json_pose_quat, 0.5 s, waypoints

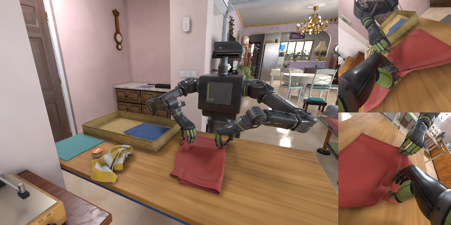R 440 -80 874, 0 0 -100, 16 99 0, 30, tips 15 24 124, 21 69 126, 4 69 125, -13 69 121, -27 72 109. L 439 97 883, 0 -15 -99, -1 99 -15, 0, tips 17 -31 123, 21 -46 124, 5 -46 125, -12 -47 122, -28 -49 110. Base. Camera 1220 215 1295, -84 -44 -31, -46 89 -1
{"right": {"position": [0.440, -0.080, 0.874], "rotation": [0.000, 0.083, 0.997, -0.001], "gripper": 0.030, "thumb": [0.015, 0.024, 0.124], "index": [0.021, 0.069, 0.126], "middle": [0.004, 0.069, 0.125], "ring": [-0.013, 0.069, 0.121], "little": [-0.027, 0.072, 0.109]}, "left": {"position": [0.439, 0.097, 0.883], "rotation": [0.003, 0.007, -0.997, 0.076], "gripper": 0.000, "thumb": [0.017, -0.031, 0.123], "index": [0.021, -0.046, 0.124], "middle": [0.005, -0.046, 0.125], "ring": [-0.012, -0.047, 0.122], "little": [-0.028, -0.049, 0.110]}, "base": [0.000, 0.000, 0.000]}

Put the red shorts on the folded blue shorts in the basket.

{"right": {"position": [0.441, -0.090, 0.875], "rotation": [-0.003, 0.356, 0.935, -0.001], "thumb": [0.015, 0.023, 0.125]}, "left": {"position": [0.440, 0.098, 0.883], "thumb": [0.018, -0.058, 0.112], "index": [0.019, -0.031, 0.117], "middle": [0.005, -0.038, 0.120]}, "base": [0.000, 0.000, -0.001]}
